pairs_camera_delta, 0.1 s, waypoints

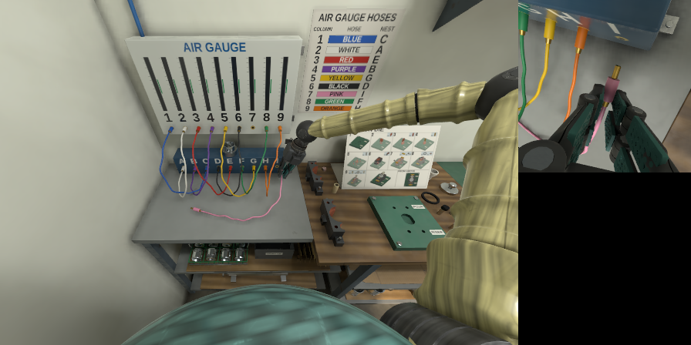R 110 -2 875, -33 68 66, 94 23 23, 14. Base. Camera 1563, 0 -72 -70

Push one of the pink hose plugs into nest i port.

position x=-11 y=+10 z=+31 rotation rx=+0.3 ry=-0.1 rz=+0.2 grip=-14 | base forward=+0 left=+0 turn_left=+0.0
